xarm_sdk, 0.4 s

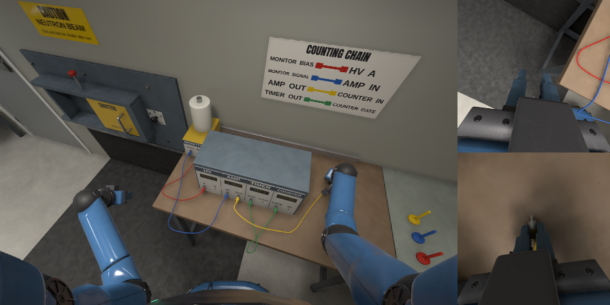R 582 -510 18, 32 -25 -91, -62 -79 0, 13. L 477 426 105, 50 0 -86, -1 -100 0, 26. Base. Head 0 52. Camera 97 -15 876, 62 1 -79, 0 -100 -1
right.set_servo_cartesian([582.4, -509.6, 18.4, -179.7, -24.0, -38.2])
right.set_gripper_position(117)
left.set_servo_cartesian([477.5, 425.9, 104.8, 179.9, -30.3, -0.2])
left.set_gripper_position(231)
base.move(0.0, 0.0, 0.0)
head.move(-0.1, 52.1)

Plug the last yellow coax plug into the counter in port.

right.set_servo_cartesian([554.0, -492.1, 67.5, -180.0, -23.3, -37.9])
right.set_gripper_position(0)
left.set_servo_cartesian([477.6, 425.7, 104.7, 179.9, -30.3, -0.2])
head.move(0.0, 52.2)
